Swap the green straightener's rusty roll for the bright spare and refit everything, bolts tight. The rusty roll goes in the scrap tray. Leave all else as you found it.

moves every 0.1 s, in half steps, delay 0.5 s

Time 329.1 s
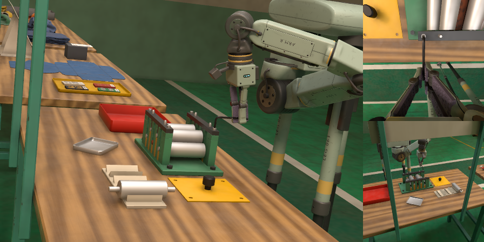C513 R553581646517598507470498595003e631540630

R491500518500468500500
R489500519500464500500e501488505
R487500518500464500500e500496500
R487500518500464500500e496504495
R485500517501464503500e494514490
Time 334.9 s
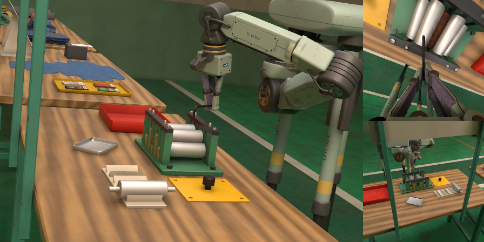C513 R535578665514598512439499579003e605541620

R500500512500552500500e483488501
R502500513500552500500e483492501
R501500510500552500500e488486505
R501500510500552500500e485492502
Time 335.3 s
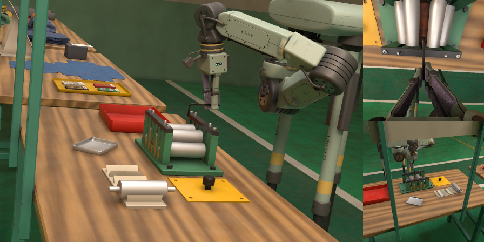C513 R536578667517598506474499596003e600540620

R501500510500552500500e479504497
R501502510500552500500e485496502
R500502512501550498500e489492503
R500500512500546500500e485502498
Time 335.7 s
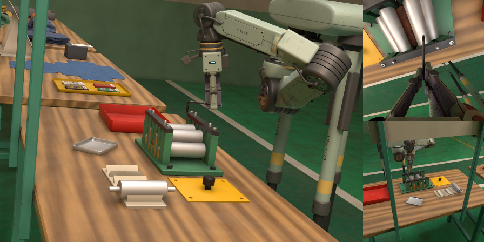C513 R536578670518598499512499599003e597537620

R499500509502540501500e491502499
R501500503500524500500e499494502
R502500501
hold
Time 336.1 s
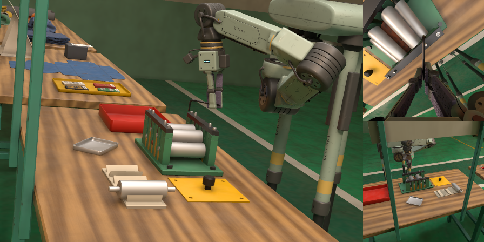C513 R536578672517598492548499588003e594537621

hold
hold
hold
hold
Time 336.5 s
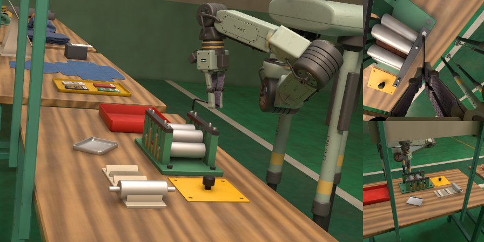C513 R536578673514598488568499574003e592536621

R498502503500498500500
R496504507
R496506507500498500500
hold
R500504500
R500504500
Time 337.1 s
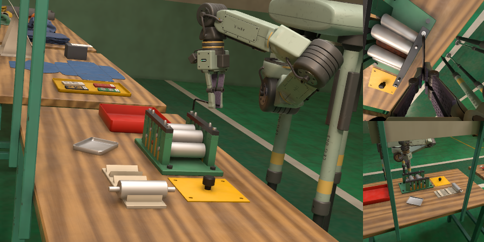C513 R536578674514598488567499574003e592536621

R502504501500496500500
R502502501
R498502499500502500500
R496504495500508500500
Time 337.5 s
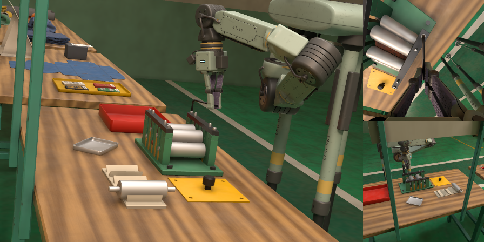C513 R535579675514598488566499575003e591536621

R498504496500504500500
R500504500500498500500
hold
hold
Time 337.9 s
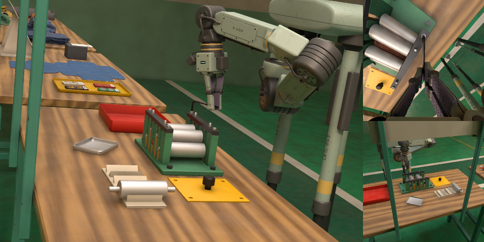C513 R535580675514598489566499575003e591536621

R500500500
hold
hold
R502500504500492500500
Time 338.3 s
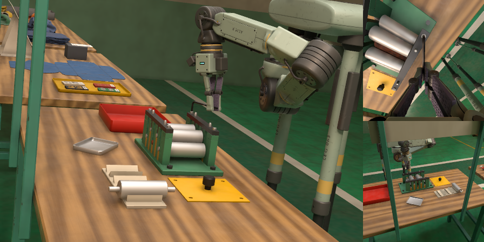C513 R535581674514598489566499575003e591537620

R507500509500484500500
R509500512500474500500
R511500516500468500500
R510500518500464500500
R509500520500464500500e507486509
R508500521500464500500e496502500
R507500520500462500500e497500501
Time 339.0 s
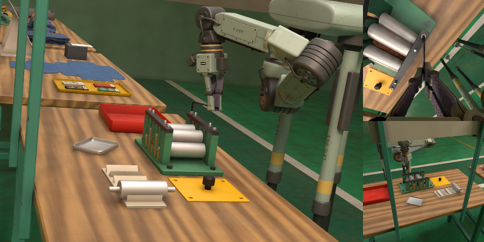C513 R536581675515598490560499580003e593534621

R506500522500462500500e496500500
R504500521500464500500e493504496
R501500522502464501500e499496502
R501500522503464499500e505486508
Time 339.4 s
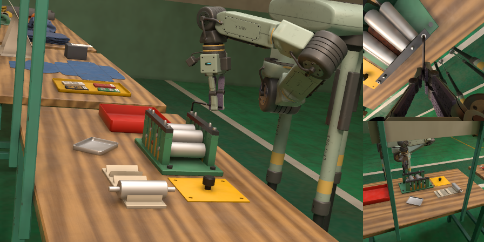C513 R538581679517598493538499592003e594531623

R498500522502464501500e500492504
R498500522500464500500e490506497
R497500521500464500500e484514493
R495500520502466501500e482518491
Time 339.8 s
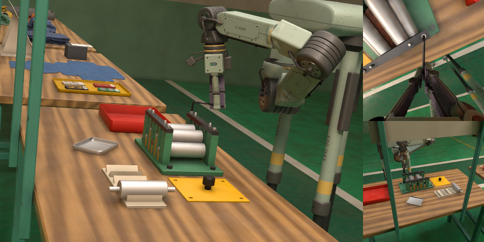C513 R540581684518598498512500599003e593531623

R492500521502464501500e482514491
R492500521500466500500e481512493
R490500520500464500500e481514493
R489500519502464501500e484512495
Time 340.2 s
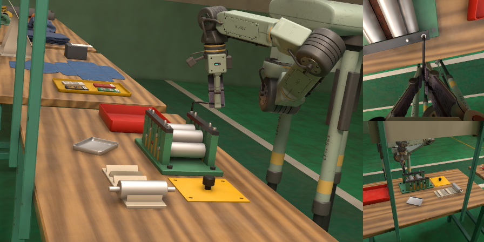C513 R540581689518598503486500599003e592531623

R487500518502464501500e491500499
R487500518499466502500e490498501
R487502513499472502500e489504498
R489500510502480501500e490508497
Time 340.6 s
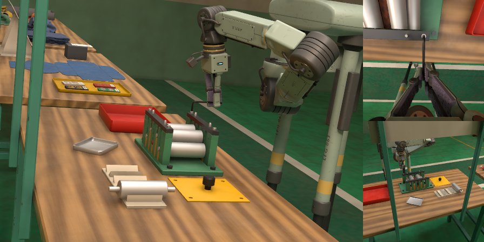C513 R538580693517598507461500592003e588533622

R493500503502490501500e495508497
hold
hold
hold
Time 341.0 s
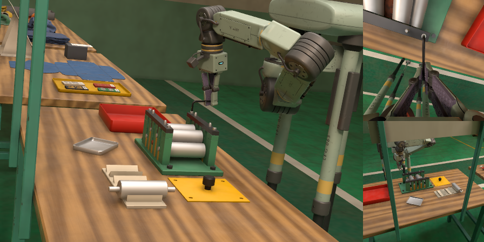C513 R536581697514598511439500579003e585533622

R502500497500506500500
R503500495500512500500
R503500495499512502500
R502500497499508502500
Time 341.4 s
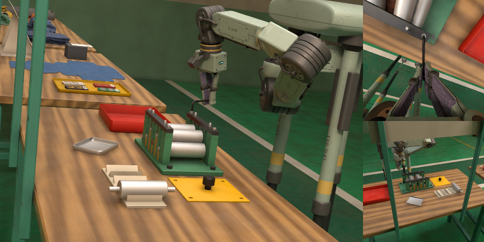C513 R535580698513598513433499574003e585534622

R498500499500502500500
R497498501500498500500
R497496501
R498494499
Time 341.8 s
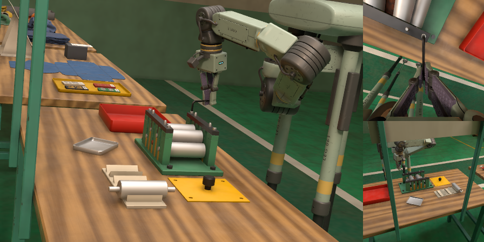C513 R536580697514598513437499578003e584536621

R500490500
R500488500
R501490498
R501492498
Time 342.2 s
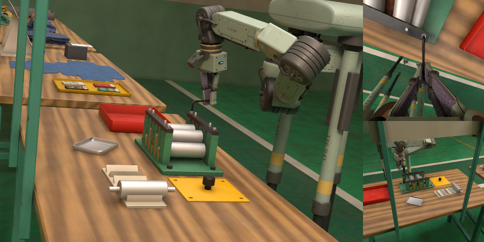C513 R536580697514598513437499578003e584535621

hold
hold
hold
R485500486500518500500
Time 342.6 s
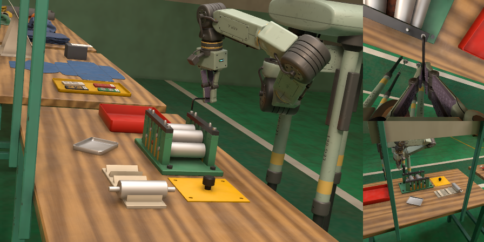C513 R536578697514598512437499578003e584535621

R473500470500538500500
R465500461500548500500
R462502459499550502500
R462502459497550501500e472510500
R464502460497550501500e484496504
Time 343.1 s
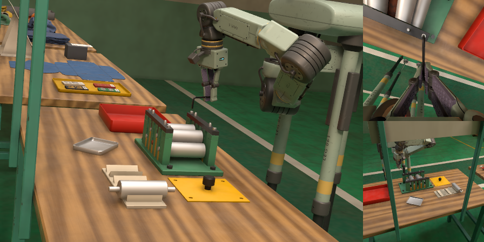C513 R536578697514598512438499579003e583535621

R462500459499552502500e491488507
R462500459500550500500e492494502
R463500457500550500500e491488507
R464500460499550502500e491494504
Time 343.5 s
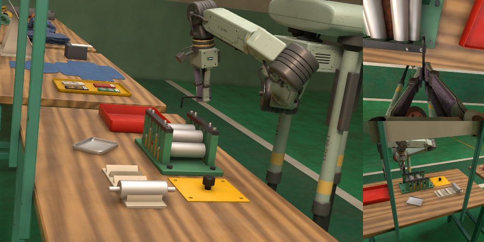C513 R528578689517598508468498595003e575542619

R462500459499552502500e494486506
R462500459499552502500e494488506
R463502457499552502500e498484508
R464502460499550502500e495494504
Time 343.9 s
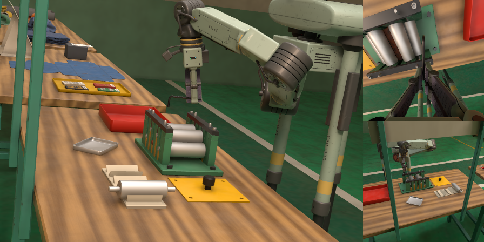C513 R520578680519598501504498600003e573540620

R468500464500544500500e490504501
R472500469500538500500e492500502
R482500483499524502500e499496502
R494500494
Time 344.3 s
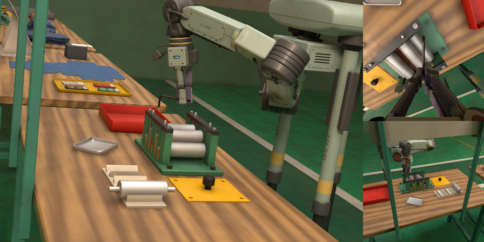C513 R512578671517598494541499591003e572538622

hold
hold
hold
hold
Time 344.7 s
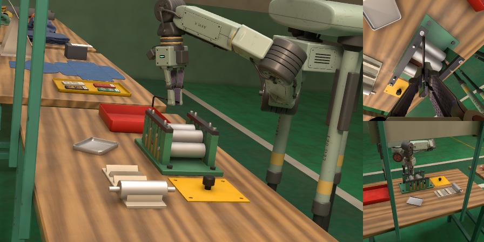C513 R506578664515598489566498575003e571537622

hold
R497502505
R493504508500498500500
R494504506
R499504502
R501504498
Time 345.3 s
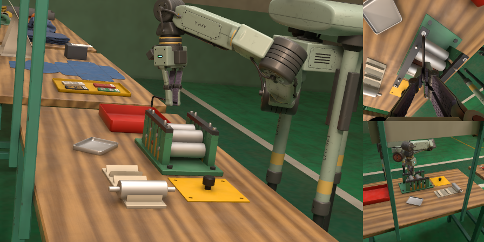C513 R506578664514598488568499574003e571537622

R501504498
R502504501500498500500
R501504503500496500500
R500504500500502500500
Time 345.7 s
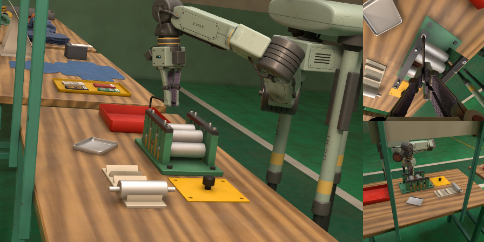C513 R505579665514598488567499574003e569537622

R498502496500508500500
R497504498498504499500
R500504500498498499500
hold
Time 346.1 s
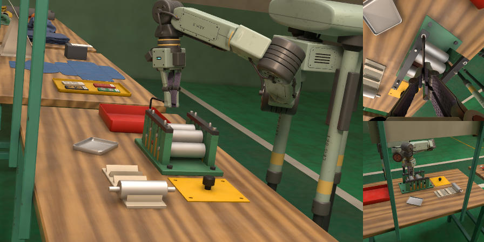C513 R505580665514598489566499575003e570538622

hold
R500500500
hold
hold
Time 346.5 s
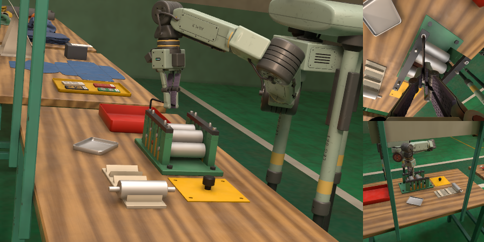C513 R505581665514598488568500574003e569538622

R502500504500492500500
R507500509500484500500
R509500512500474500500
R511500516500468500500
R512500519500464500500
R511500521500462500500
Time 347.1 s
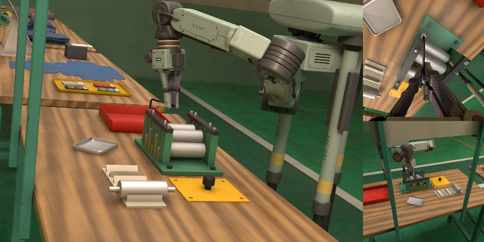C513 R505581665514598488567500574003e570538622

R508500521501464498500
R507500520503464499500
R506500522502464501500
R504500521500464500500
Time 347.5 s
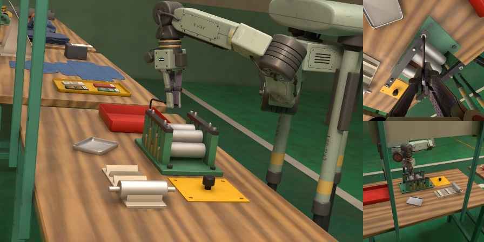C513 R507581668516598491551500586003e571535623

R501500522500466500500e497498501
R501500522500464500500e491514495
R499500521502464501500e493512496
R498500522502464501500e493510496
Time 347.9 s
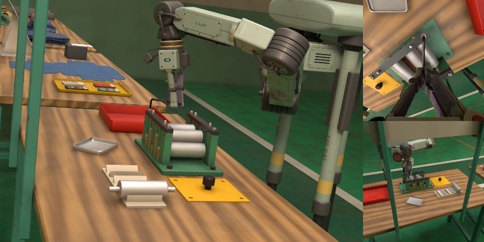C513 R509581672518598496526499597003e572531625

R497500521500464500500e489514496
R494500522500464500500e491506499
R492500521500466500500e498494503
R492500521502466501500e495500501
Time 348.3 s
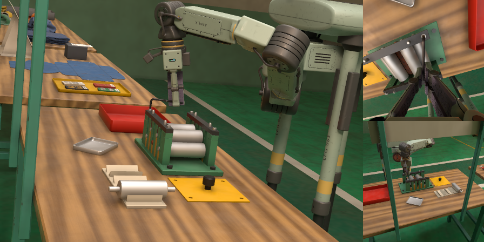C513 R509581677519598500500500600003e571531625

R490500520502464501500e490512497
R490500520502464501500e490510497
R489500519500464500500e488510497
R487500518500466500500e486514496
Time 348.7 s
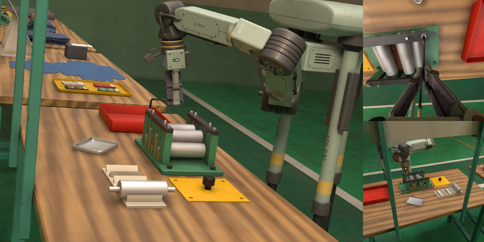C513 R509580681518598505474500597003e570532625

R489500514502472501500e491510499
R492500509502480501500e497502501
R495500504
hold
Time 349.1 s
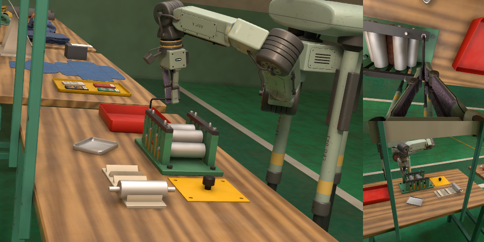C513 R507580686516598510450500586003e567533625

R500500500499500502500
hold
hold
R502500497500506500500
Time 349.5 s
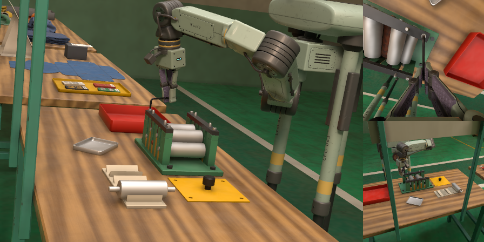C513 R505580688514598513434500575003e566534625

R503500495500512500500
R503500495500512500500
hold
R500500500500500500500
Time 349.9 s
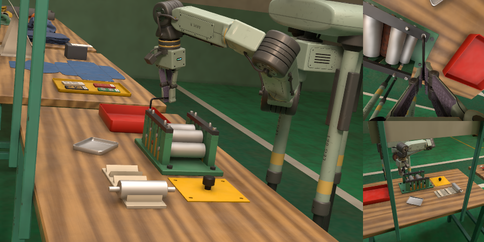C513 R505580688514598513434499575003e566534625

R497498501500496500500
R497496501500498500500
R500494500
R500490500499502502500
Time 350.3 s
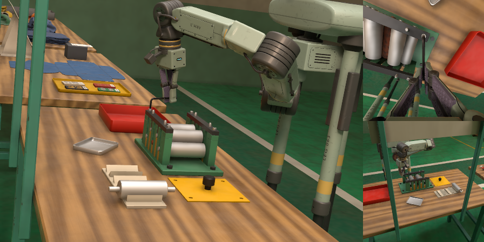C513 R506580687514598512439499579003e566535624

R500490500
R500490500
R500492500
R500494500
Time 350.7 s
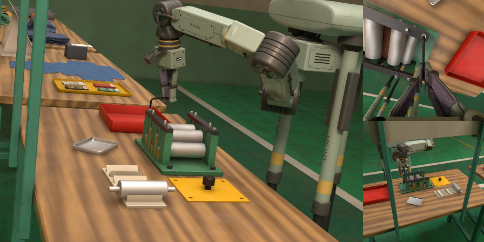C513 R505580688515598512438500578003e566535624

hold
hold
hold
R473500507497486501500e477500507
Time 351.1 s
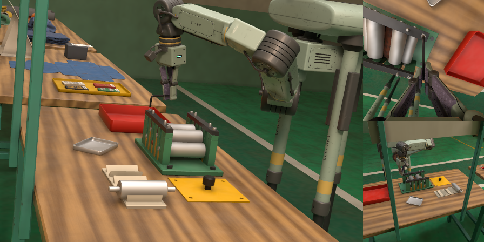C513 R505578688514598512439499579003e566534625

R442500515495472501500e448508513
R413502521493460500500e428500527
R397504525492452502500e417506534
R389504530491448504500e413500544
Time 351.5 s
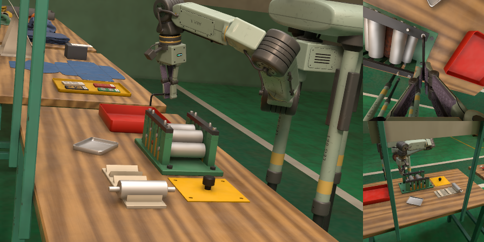C513 R505577688514598512439500579003e566534625

R388508529491448504500e420490552
R386516527490446501500e416506555
R385526529490446501500e411522559
R385538529491446499500
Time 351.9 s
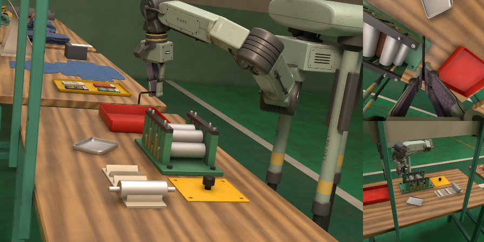C513 R489578691512599511420503560003e552534630

R388544529491446499500
R389546527491446499500
R390544528491448499500
R389546527492448498500
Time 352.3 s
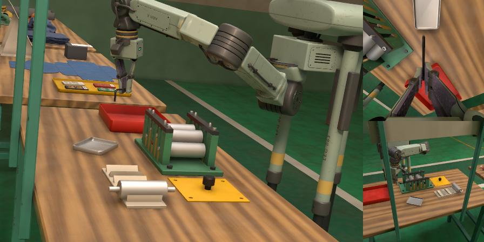C513 R466581697509599508404506525003e533536642

R396544526493452496500
R416534520494460499500
R442522515496472500500
R458516508497480501500
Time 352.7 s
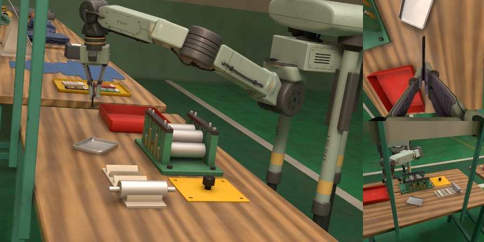C513 R442590703509599505401510486003e516540660

R460516509498482499500
R464516509498484499500
R477510507498488499500e485536619
Re494522576
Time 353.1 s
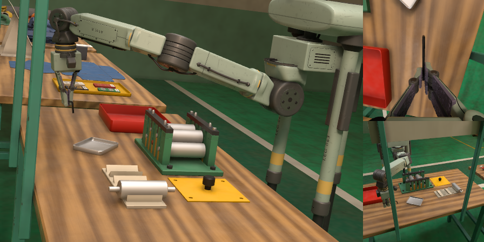C513 R425597708511599504410512459003e504548681

hold
hold
hold
R503506502498496499500e504488442
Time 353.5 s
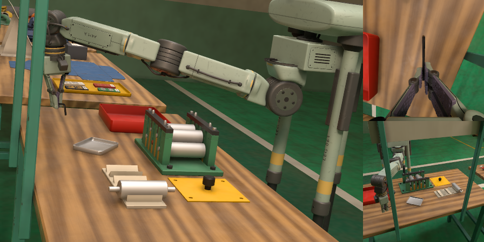C513 R418600709512599505415513448003e500555703

R517512503498494499500e511474388
R524510503500492500500e519472390
R531516502501490498500e516478423
R536522505501488498500
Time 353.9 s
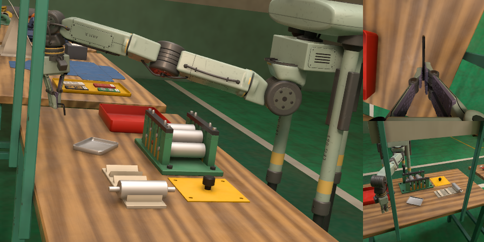C513 R418600709511599504415512448003e499556706

R545530506499484497500
R542530504501486494500
R530530504505490491500
R515532502509494489500
